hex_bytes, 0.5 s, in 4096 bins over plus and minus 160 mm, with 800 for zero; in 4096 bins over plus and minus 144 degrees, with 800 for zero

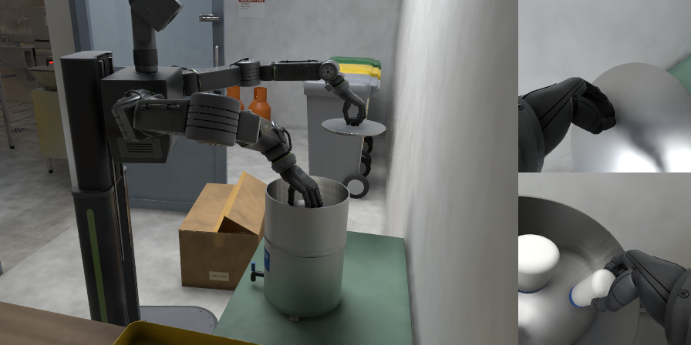R 119 482 1015, 0 100 2, 87 1 -50, 45, tips 10 10 104, 17 68 105, 3 68 105, -11 61 102, -23 63 92. L 339 385 1532, 0 100 0, -97 0 25, 18, tips 13 -24 104, 19 -55 105, 4 -53 105, -10 -48 102, -23 -50 92. Base. Camera 772, 0 35 94, 100 -1 0

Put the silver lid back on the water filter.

7FB8057F48037FE807A4881587C7CE8047B57F37F67D47F67FE7DB7F98008008007FC8057FF800800800F6F800800800800800800800800800800800800800800800800800800
